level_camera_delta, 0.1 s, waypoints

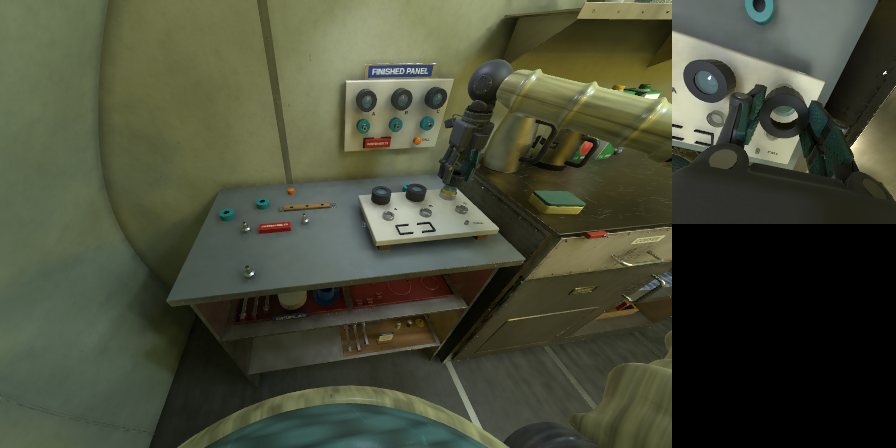R 353 314 603, 0 100 0, 99 0 14, 55. Base. Head -8 40. Camera 437, 0 64 76, 100 0 0

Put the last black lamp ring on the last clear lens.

R500525498500465500496 B500500500 E499499
